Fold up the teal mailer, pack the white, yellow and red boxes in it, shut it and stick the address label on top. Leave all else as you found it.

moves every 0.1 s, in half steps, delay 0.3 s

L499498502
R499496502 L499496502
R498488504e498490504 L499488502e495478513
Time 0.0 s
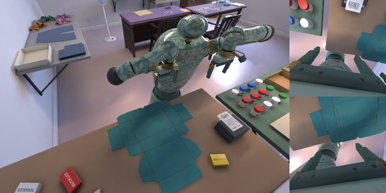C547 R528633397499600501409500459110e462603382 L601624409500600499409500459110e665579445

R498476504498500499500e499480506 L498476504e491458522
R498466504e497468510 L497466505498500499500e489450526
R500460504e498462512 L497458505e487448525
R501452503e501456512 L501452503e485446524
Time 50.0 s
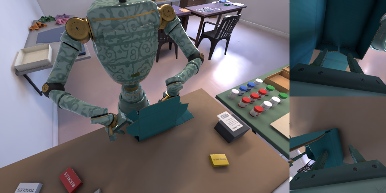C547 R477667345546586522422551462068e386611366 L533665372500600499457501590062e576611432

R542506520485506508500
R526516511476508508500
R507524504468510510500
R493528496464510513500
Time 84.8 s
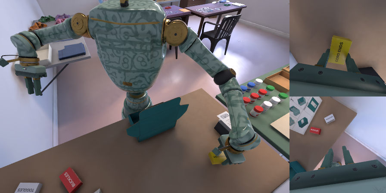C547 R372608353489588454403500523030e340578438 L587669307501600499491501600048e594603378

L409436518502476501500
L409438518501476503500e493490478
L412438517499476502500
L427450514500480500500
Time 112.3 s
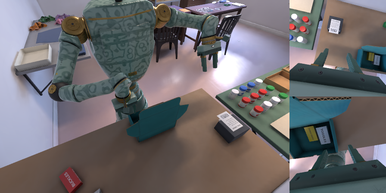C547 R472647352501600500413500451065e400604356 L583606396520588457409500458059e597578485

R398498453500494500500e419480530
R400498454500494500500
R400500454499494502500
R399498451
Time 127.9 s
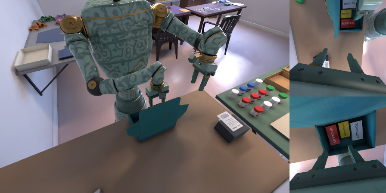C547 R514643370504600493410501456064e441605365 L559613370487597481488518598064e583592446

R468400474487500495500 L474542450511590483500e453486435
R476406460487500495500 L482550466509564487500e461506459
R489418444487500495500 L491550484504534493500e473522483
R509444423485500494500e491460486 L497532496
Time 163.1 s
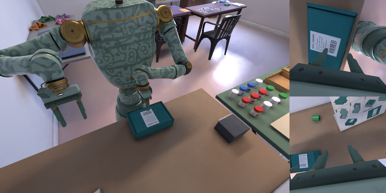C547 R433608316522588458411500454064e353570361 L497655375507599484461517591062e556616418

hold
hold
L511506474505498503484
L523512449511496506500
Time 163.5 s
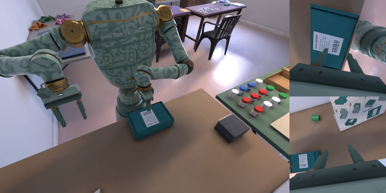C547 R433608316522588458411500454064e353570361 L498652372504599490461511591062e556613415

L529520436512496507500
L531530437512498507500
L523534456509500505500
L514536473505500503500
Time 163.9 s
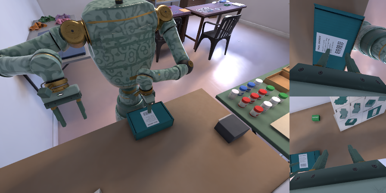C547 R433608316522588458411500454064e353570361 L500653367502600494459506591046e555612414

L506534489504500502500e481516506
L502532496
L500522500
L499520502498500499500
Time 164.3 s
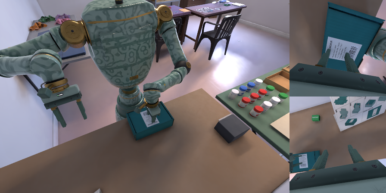C547 R433608316521588458411500454064e353570361 L504660357499600502458498591046e551613412

L499520502491500495500
L499516502488500493500
L499500502
L497486505504502500500
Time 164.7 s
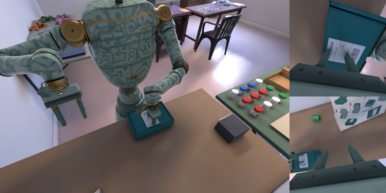C547 R433608317522588458411500454064e353570361 L505663356499600501458499591045e549615413

L492484520509502505500
L485494533511500506500
L489514526509500505500
L494524511507500504500
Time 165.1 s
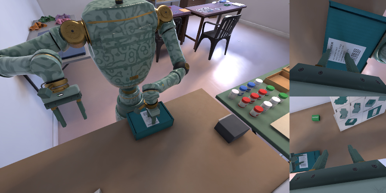C547 R433608316522588458411500454064e353570361 L504662356502600496459504591046e551615414

L499520502
L499520502498500499500
L499520502491500495500
L499516502488500493500
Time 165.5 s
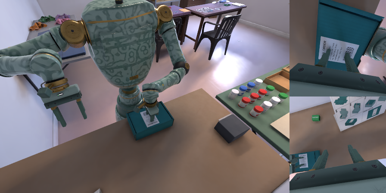C547 R433608317522588458411500454064e353570361 L502663361499600502459497591046e551616415

L499500502
L500486504504500500500e500498496
L492484519510500503500
L485492533511500506500
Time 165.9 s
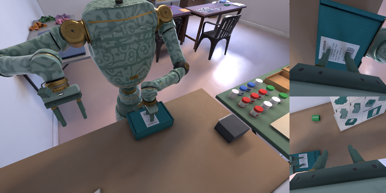C547 R433608317522588458411500454064e353570361 L502663361502600495459505591046e551617416

L489512526509500505500
L496524512507500504500
L499520502
L499518502498500499500
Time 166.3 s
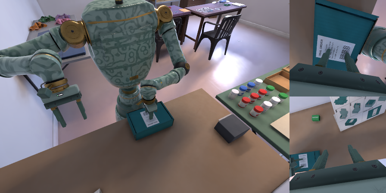C547 R433608316522588458411500454064e353570361 L501661364500600500459500591046e552617416

L499518502491500495500
L499516502486500493500
L499514502491500495500
hold
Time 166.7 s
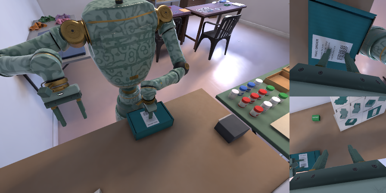C547 R433608317522588458411500454064e353570361 L500663366499600501459499591046e551618417

hold
L501494503499500497514
L502470505
L510438515495500497500
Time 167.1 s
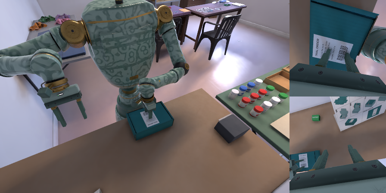C547 R433608317522588458411500454064e353570361 L500663366502600494459506591046e552619419

L519422528494500499500e542464493
L529422544495500497500e555460502
L536432555493500496500
L538438561493500496500
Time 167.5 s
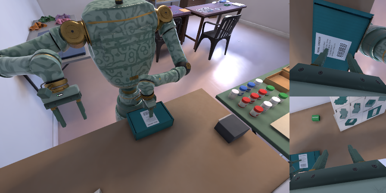C547 R433608316522588458411500454064e353571361 L501657367503600493459508591060e555616417

L537440563493500496500
L531452553496500495500
L524464540497500496500
L513480523
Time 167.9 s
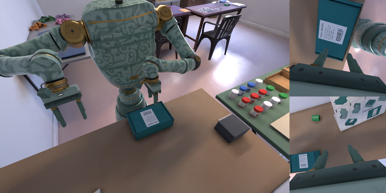C547 R433608316522588458411500454064e353570361 L508642378505599487459514590060e568607419

L505492507
hold
hold
hold
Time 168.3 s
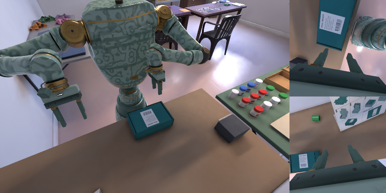C547 R433608316522588458411500454064e353570361 L514634387507598484459518590060e576598420

hold
hold
hold
hold
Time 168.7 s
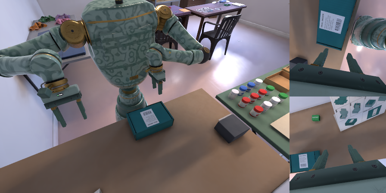C547 R433608316522588458411500454064e353570361 L514634387507599484459517590060e576598420

hold
hold
hold
hold
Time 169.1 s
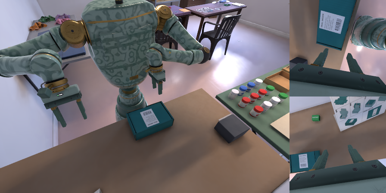C547 R433608316522588458411500454064e353570361 L514634387507599484459517590060e576598420

hold
hold
hold
hold
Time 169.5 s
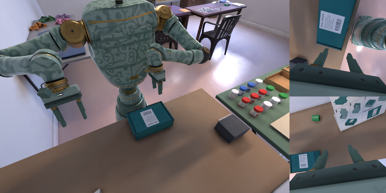C547 R433608316522588458411500454064e353570361 L514634387507599484459517590060e576598420

done
